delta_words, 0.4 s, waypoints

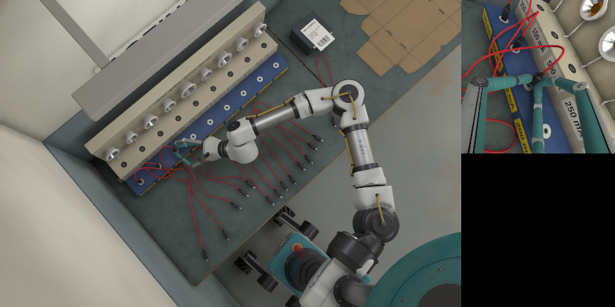R -205 1455 285, -85 52 11, 4 -14 99, 4, tips 0 -17 197, 2 3 199, -4 2 200. Base. Camera 1525, 0 98 18, 100 0 0

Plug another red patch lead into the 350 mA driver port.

R right 10 up 25 near 10 tipaway 0 open 34t500523492i469480481m535480478 B500501500
